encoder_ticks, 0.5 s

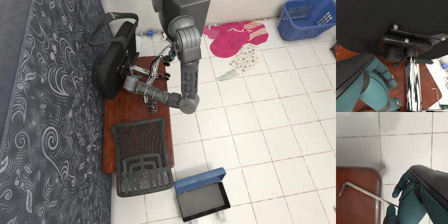R joints -10 33 -99 68 -60 -43 -80, -9 -163 358, 66 57 -49, -30 -39 -87, 8, tips 17 30 107, 18 64 107, 6 43 74, -10 40 66. L joints 2 41 -35 115 64 -73 33, 288 93 667, -69 -38 -62, -73 42 55, 22, tips 15 -29 124, 21 -66 126, 4 -66 125, -12 -66 122. Torso joints 243. Base. Camera 322 794 1839, -12 -32 -94, -95 32 1
1935,2418,920,2821,1365,1555,1138,8,17,30,107,18,64,107,6,43,74,-10,40,66,2073,2513,1645,3357,2777,1214,2421,22,15,-29,124,21,-66,126,4,-66,125,-12,-66,122,243,0,0,2048

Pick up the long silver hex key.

1948,2410,903,2815,1379,1553,1140,9,17,30,107,18,64,107,6,43,74,-10,40,67,2073,2513,1645,3357,2777,1214,2421,22,15,-28,124,21,-66,126,4,-66,124,-12,-66,122,243,0,0,2048
